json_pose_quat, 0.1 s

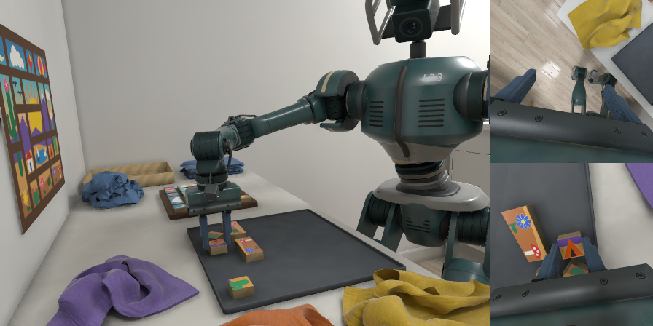R 550 -241 32, 0 0 -100, 87 -50 0, 36. L 394 282 295, 0 0 -100, 0 -100 0, 110. Base. Camera 1042 314 338, -72 -67 -18, -67 74 -6
{"right": {"position": [0.550, -0.241, 0.032], "rotation": [0.002, -0.866, -0.500, 0.000], "gripper": 0.036}, "left": {"position": [0.394, 0.282, 0.295], "rotation": [0.000, 1.000, 0.000, 0.000], "gripper": 0.110}, "base": [0.000, 0.000, 0.000]}

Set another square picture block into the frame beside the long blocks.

{"right": {"position": [0.547, -0.245, 0.058], "rotation": [0.002, -0.874, -0.485, 0.000], "gripper": 0.031}, "left": {"position": [0.393, 0.282, 0.295]}}
